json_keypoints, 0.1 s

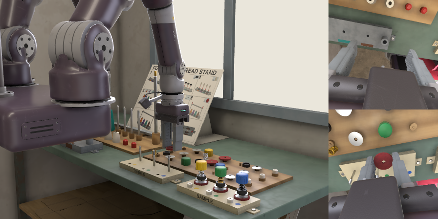R 423 -50 75, -1 -1 -100, 1 -100 1, 35. L 395 311 190, 0 0 -100, 0 -100 0, 94. Base. Camera -360 -944 385, 63 75 -17, 76 -65 -1
{"right": {"points": [423.7, -48.4, 194.6, 422.6, -22.2, 74.3, 423.0, -76.9, 74.8]}, "left": {"points": [395.7, 311.4, 309.6, 395.4, 254.4, 189.7, 395.4, 368.4, 189.6]}, "base": [0.0, 0.0, 0.000]}

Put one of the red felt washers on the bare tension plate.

{"right": {"points": [398.8, -2.7, 206.4, 397.1, 22.1, 86.4, 397.4, -28.0, 86.5]}, "left": {"points": [396.0, 311.5, 309.5, 395.7, 254.4, 189.5, 395.7, 368.4, 189.5]}, "base": [0.1, 0.0, 0.000]}
